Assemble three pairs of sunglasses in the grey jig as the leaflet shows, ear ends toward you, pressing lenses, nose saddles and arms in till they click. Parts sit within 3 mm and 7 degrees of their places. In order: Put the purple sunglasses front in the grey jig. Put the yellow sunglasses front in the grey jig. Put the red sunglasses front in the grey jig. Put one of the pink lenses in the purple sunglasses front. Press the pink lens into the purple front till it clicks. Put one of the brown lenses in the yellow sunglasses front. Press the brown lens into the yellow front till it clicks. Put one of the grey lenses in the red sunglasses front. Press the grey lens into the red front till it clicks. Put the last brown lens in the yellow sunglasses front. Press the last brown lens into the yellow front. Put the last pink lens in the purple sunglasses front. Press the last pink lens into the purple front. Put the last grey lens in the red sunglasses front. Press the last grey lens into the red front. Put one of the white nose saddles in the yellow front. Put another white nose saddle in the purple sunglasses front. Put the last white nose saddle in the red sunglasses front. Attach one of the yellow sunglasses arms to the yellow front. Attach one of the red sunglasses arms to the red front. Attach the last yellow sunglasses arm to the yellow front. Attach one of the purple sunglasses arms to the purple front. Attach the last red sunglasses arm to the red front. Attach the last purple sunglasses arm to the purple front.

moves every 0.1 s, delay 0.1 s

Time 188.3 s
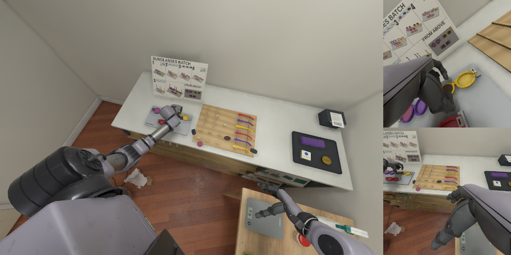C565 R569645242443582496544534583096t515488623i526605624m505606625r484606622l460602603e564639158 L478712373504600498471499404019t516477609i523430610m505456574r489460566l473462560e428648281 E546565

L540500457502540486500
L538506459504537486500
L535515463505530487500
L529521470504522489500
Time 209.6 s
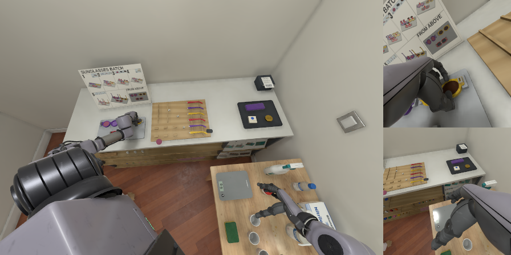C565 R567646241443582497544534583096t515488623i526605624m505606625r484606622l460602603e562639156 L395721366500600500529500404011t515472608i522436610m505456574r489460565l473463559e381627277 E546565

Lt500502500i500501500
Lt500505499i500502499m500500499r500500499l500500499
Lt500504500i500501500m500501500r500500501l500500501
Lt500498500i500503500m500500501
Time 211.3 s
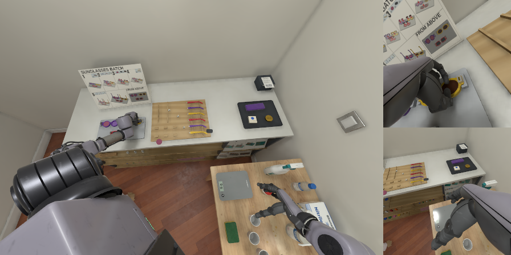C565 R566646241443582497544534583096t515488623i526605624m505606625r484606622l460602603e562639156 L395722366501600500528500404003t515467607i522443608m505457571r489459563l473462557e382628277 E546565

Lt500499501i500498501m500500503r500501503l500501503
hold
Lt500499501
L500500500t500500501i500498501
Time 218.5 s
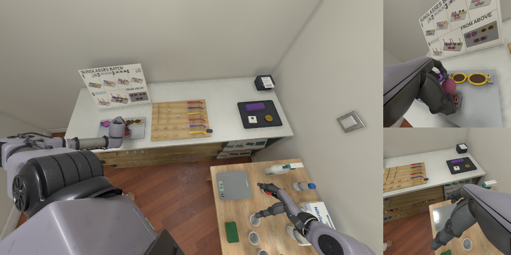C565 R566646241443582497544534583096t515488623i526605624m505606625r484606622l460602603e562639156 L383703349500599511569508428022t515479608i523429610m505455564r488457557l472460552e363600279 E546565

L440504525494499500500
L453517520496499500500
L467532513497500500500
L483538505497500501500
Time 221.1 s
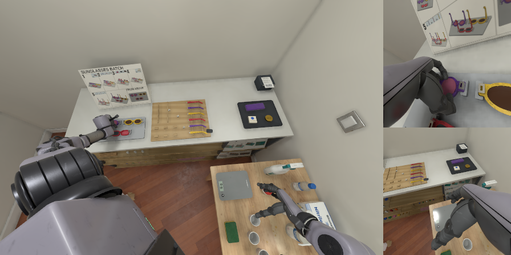C565 R566646241443582496544534583096t515488623i526605624m505606625r484606622l460602603e562639156 L353722361505600501570498429022t516479608i523429609m505455564r488457557l472460552e376620280 E546565

hold
Lt500501500i500498501
hold
Li500498501
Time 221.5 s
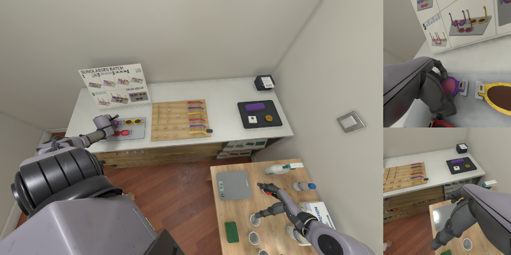C565 R566646241443582496544534583096t515488623i526605624m505606625r484606622l460602603e562639156 L353722361505600501570498429025t516481608i523428609m505455564r488457557l472460552e376620280 E546565

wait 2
L499499500499500502500t500495500i500503501m500501510r500503509l501502508
L498497501499500504500t500494500i500504500
L498497501499500504500i500505500
Li500505500
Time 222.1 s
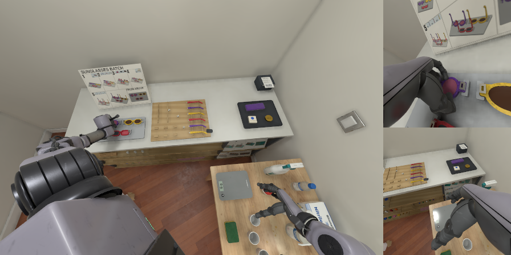C565 R566646241443582496544534583096t515488623i526605624m505606625r484606622l460602603e562639156 L352721361501600500570500429018t516477608i523431610m505457573r489460565l473462559e376620281 E546565

Li500505500
Lt500499500
Lt500498500
Lt500497500i500501500
Lt500496500
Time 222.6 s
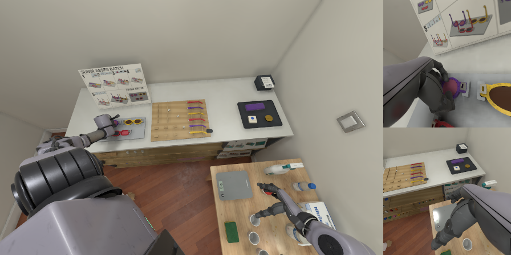C565 R567646241443582496544534583096t515488623i526605624m505606625r484606622l460602603e562639156 L352721361500600500570500429013t516474608i522436609m505456574r489460566l473462559e376620281 E546565

L500501500t500499500i500502500m500500499r500500499l500500499
L500503500i500501500m500500501r500499500l500501500
L500506500r500499500
L501507499t500498500i500499500m500500501r500500501l500500501
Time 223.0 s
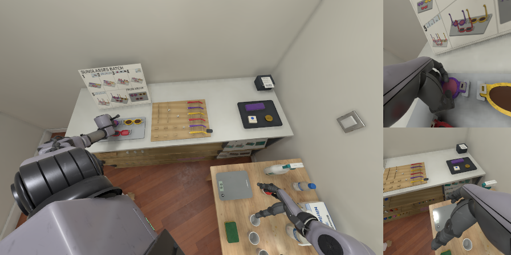C565 R566646241443582496544534583096t515488623i526605624m505606625r484606622l460602603e562639156 L352722361500600500570500429010t516472608i522438609m505457574r489460566l473463559e376621281 E546565

L501508499
L501510498t500499501i500499501
L501511498t500499501i500500501m500500498r500500498l500500499
Lm500500497r500500497l500500498
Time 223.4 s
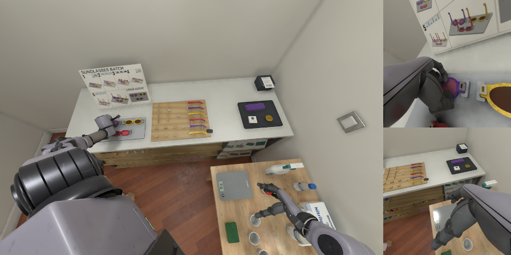C565 R566646241443582497544534583096t515488623i526605624m505606625r484606622l460602603e562639156 L352723362500600500570500429009t515472606i522439607m505456575r489460567l473462560e378622281 E546565

L502509497m500500497
L502505497m500500498r500500498l500500498
L502500497
hold
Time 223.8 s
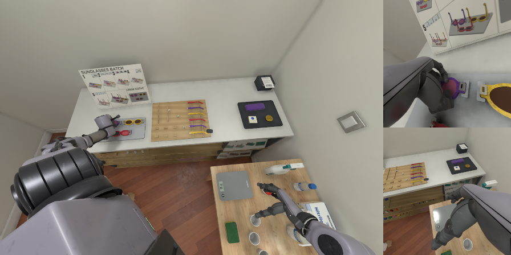C565 R566646241443582497544534583096t515488623i526605624m505606625r484606622l460602603e562639156 L352722362500600500570500429008t516470607i522439608m505456571r489460563l473462557e378622281 E546565

Lt500500501m500500499
L501501499l500499499
hold
L500499499
L500492499t500502501i500498501m500500501l500500501
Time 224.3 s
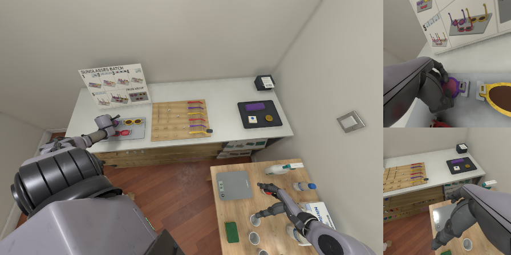C565 R566646241443582497544534583096t515488623i526605624m505606625r484606622l460602603e562639156 L352722361500600500570500429008t516470608i522438609m505456570r489460563l473462556e377622281 E546565

L503484500t500505501i501495501m500500503r500500502l500501502
L519479500500502500500t500507501i501492501m500500504r500500503l500501503
L538478499500503500500t500506500
L551477498500504500500t500503500
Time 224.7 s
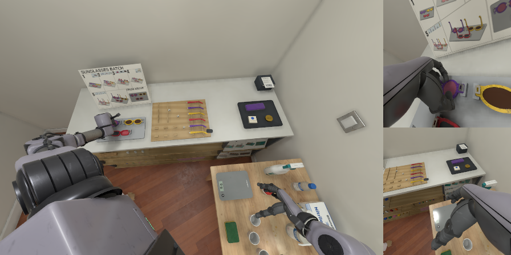C565 R566646241443582497544534583096t515488623i526605624m505606625r484606622l460602603e562639156 L358715361500600500569500428016t515475609i523432610m505457574r489460565l473462559e372614281 E546565

L556476498500505500500
L559478497500505500500
L562483497500505499500
L565490498499506499500
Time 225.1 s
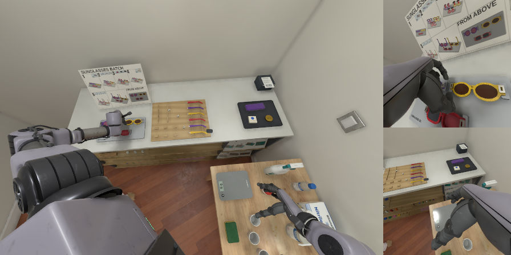C565 R566646241443582496544534583096t515488623i526605624m505606625r484606622l460602603e562639156 L382705360499600501564501423019t515477609i523430610m505456574r489460566l473463559e367605284 E546565

L565496498499505500500
L566499497500505500500
L564501497500504500500
L564501498500503500500
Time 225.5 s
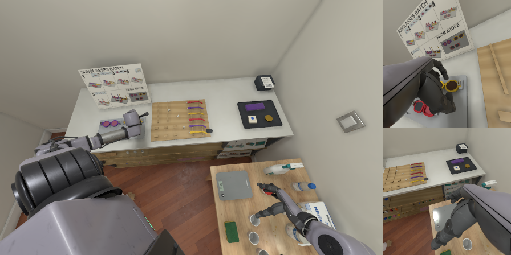C565 R566646241443582496544534583096t515488623i526605624m505606625r484606622l460602603e562639156 L410703359499600501558501419019t515477609i523430610m505456574r489460566l473463559e375620279 E546565

L564501498501502500500
L563500498501502500500
L565501497500502500500
L561501498500502500500
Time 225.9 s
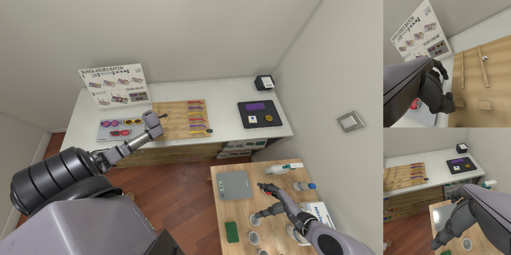C565 R567646241443582496544534583096t515488623i526605624m505606625r484606622l460602603e562639156 L437703358499600501556501417019t515477609i523430610m505456574r489460566l473463559e399642272 E546565

L557500498500502499500
L543500498500502500500
L529500498
L514501499
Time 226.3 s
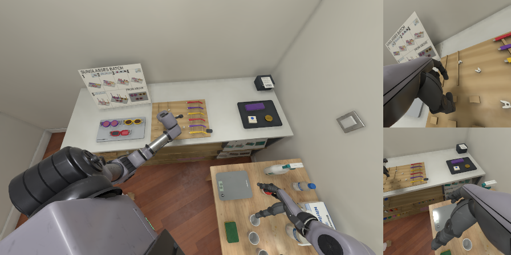C565 R567646241443582496544534583096t515488623i526605624m505606625r484606622l460602603e562639156 L459703357499600501553501415019t515477609i523430610m505456574r489460566l473463559e423651269 E546565

hold
hold
hold
B500500499
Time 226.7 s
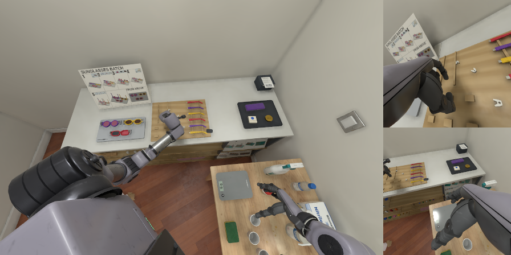C565 R566646241443582496544534583096t515488623i526605624m505606625r484606622l460602603e562639156 L461704357499600501553501415019t515477609i523430610m505456574r489460566l473463559e427652268 E546565

B500500489
B500500472
B500500456
B501500450
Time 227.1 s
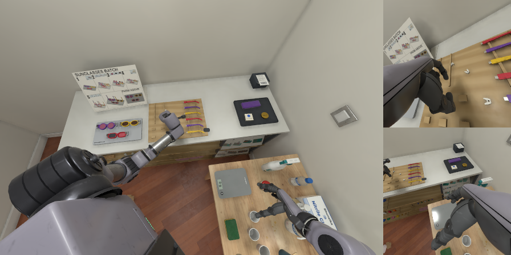C565 R567646239443582497545534582096t515488623i526605624m505606625r484606622l460602603e562639156 L463704357499600501552501414019t515477609i523430610m505456574r489460566l473463559e427652268 E546565

B501500455
B500500471
hold
hold
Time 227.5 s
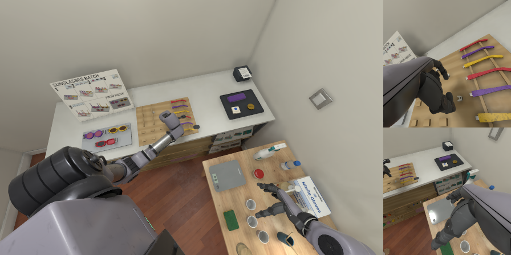C565 R567645239443582498545534582096t515488623i526605624m505606625r484606622l460602603e561639155 L463703357499600501552502415019t515477609i523430610m505456574r489460566l473463559e428651269 E546565

hold
hold
hold
L515500499500501500500
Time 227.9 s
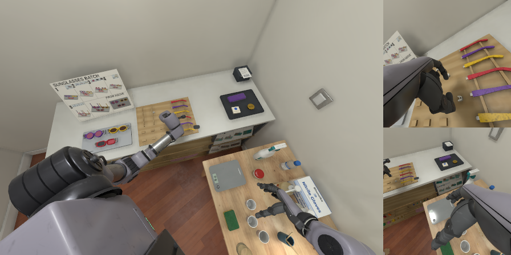C565 R567645239443582497545534583096t515488623i526605624m505606625r484606622l460602603e561639155 L463703357499600501552501415019t515477609i523430610m505456574r489460566l473463559e428651269 E546565

L531500499500503500500
L549500498500504500500
L559500497501505500500
L565504497501508500500
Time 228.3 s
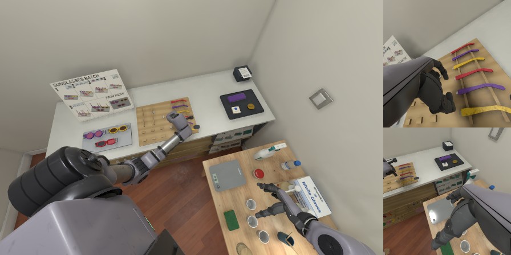C565 R567646239443582497545534583096t515488623i526605624m505606625r484606622l460602603e561639155 L478703357499600501548501413019t515477609i523430610m505456574r489460566l473463559e439652268 E546565

L562511497501510500500
L553526498501510500500
L541538498501508500500
L527535498500506499500
